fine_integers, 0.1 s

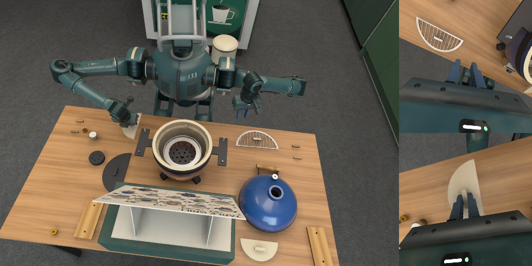R 250 -230 839, -36 1 -93, 1 100 0, 11. L 257 303 1002, 1 0 -100, 25 -97 1, 24. Base. Camera 961 133 1879, -56 -1 -83, -10 99 5
25033,-23015,83913,-96,-27703,-64,1145,25696,30272,100157,31095,4012,217,2444,0,0,0

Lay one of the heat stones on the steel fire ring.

25975,-21579,89109,-110,-27633,7,17,25722,30301,100154,31093,4010,216,2444,-16,15,1
